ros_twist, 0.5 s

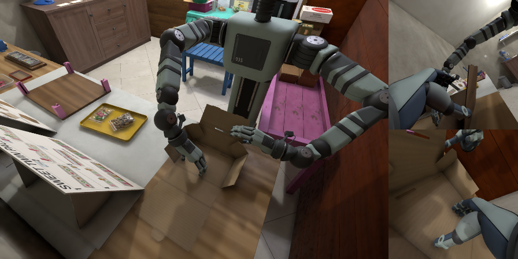R 590 10 813, 1 2 -100, 2 100 2, 72, tips 12 -3 104, 17 81 106, 3 82 105, -10 82 102. L 446 116 895, -11 -84 -54, -34 54 -77, 72, tips 11 2 104, 17 -82 105, 3 -82 105, -10 -83 102. Base. Camera 911 186 1380, -60 -33 -73, -51 86 3

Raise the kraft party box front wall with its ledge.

right_twist: {linear: {x: 0.000, y: 0.000, z: 0.000}, angular: {x: 0.00, y: 0.00, z: 0.00}}
right_gripper: {position: 0.058}
right_thumb: {thumb_x: 0.001, thumb_y: 0.002, thumb_z: 0.001}
right_index: {index_x: 0.000, index_y: 0.000, index_z: 0.000}
right_middle: {middle_x: 0.000, middle_y: 0.000, middle_z: 0.000}
right_ring: {ring_x: 0.000, ring_y: 0.000, ring_z: 0.000}
left_twist: {linear: {x: 0.004, y: 0.049, z: 0.003}, angular: {x: 0.05, y: -0.06, z: -0.02}}
left_gripper: {position: 0.072}
left_thumb: {thumb_x: 0.005, thumb_y: 0.001, thumb_z: 0.000}
left_index: {index_x: 0.000, index_y: 0.000, index_z: 0.000}
left_middle: {middle_x: 0.000, middle_y: 0.000, middle_z: 0.000}
left_ring: {ring_x: 0.000, ring_y: 0.000, ring_z: 0.000}
cmd_vel: {linear: {x: 0.000, y: 0.000}, angular: {z: 0.000}}
